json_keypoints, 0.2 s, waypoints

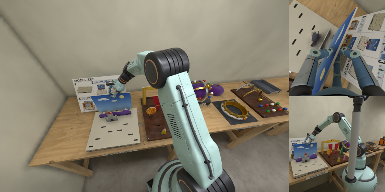R 608 199 206, 16 61 -78, 97 -24 1, 0, tips 0 -11 145, 4 4 145, -6 4 144. Base. Camera 44 178 700, 65 -28 -70, -39 -92 0
{"arm": {"points": [588.5, 126.1, 299.3, 598.1, 201.3, 205.8, 617.7, 196.4, 206.0], "thumb": [0.0, -10.9, 145.4], "index": [4.3, 4.1, 145.2], "middle": [-6.1, 4.1, 144.1]}, "base": [0.0, 0.0, 0.000]}

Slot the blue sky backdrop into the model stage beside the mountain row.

{"arm": {"points": [588.5, 126.1, 292.3, 589.1, 203.5, 198.6, 626.8, 194.2, 199.2], "thumb": [0.0, 9.5, 132.2], "index": [-19.9, -11.7, 123.8], "middle": [17.4, -9.4, 124.8]}, "base": [-0.1, 0.1, 0.000]}
